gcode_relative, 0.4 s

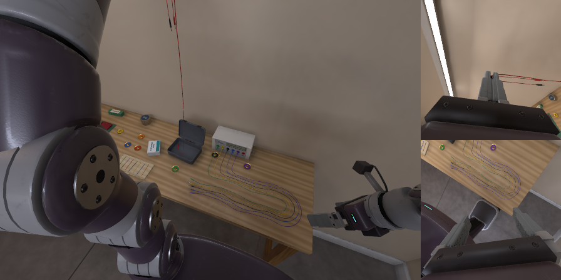R 293 -192 320, 19 33 -93, 66 -74 -13, 94. L 473 302 799, 96 26 -14, -13 -5 -99, 5. Base. Head 21 48. Camera 14 28 807, 62 24 -74, 36 -93 0

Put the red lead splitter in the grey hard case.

T1 G91 G1 X-0.4 Y0.3 Z0.2
T2 G91 G1 X13.1 Y-21.9 Z-9.4 A-0.2 B0.5 C-3.0 S0.0
